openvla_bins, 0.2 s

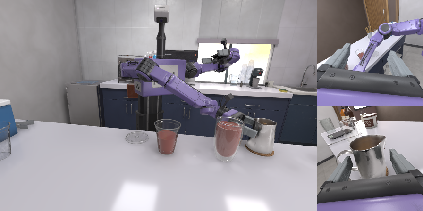R 372 91 590, 68 38 -63, -72 18 -67, 94. L 283 -261 836, -81 21 -55, -53 16 83, 94. Camera 1259, 3 -96 -28

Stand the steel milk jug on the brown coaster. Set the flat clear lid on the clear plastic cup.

110 119 142 129 129 130 228 128 128 128 128 128 128 255
